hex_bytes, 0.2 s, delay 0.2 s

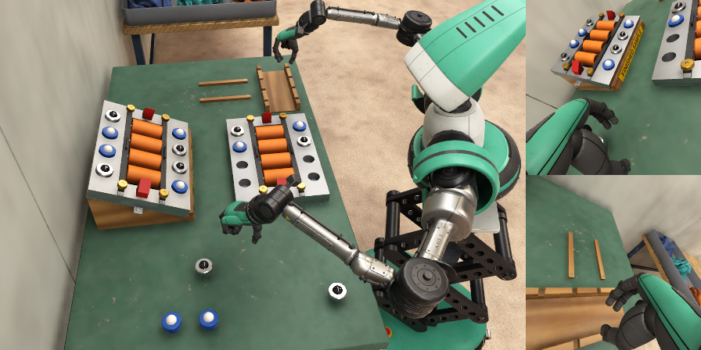R 80 921 1545, 0 100 0, -88 0 48, 27, tips 14 25 124, 24 68 126, 6 67 126, -10 40 65, -21 39 59. L -51 956 775, -1 100 0, 81 1 -59, 55, tips 15 -11 124, 24 -82 125, 6 -82 125, -10 -40 66, -22 -39 60. Base. Camera 1061, 0 70 72, 100 0 0

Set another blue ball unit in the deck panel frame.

800800800800800800B7D80080080080080080080080080080080080080080080053387E8068038087616D0800800800800800800800800800800800800800800800800800800
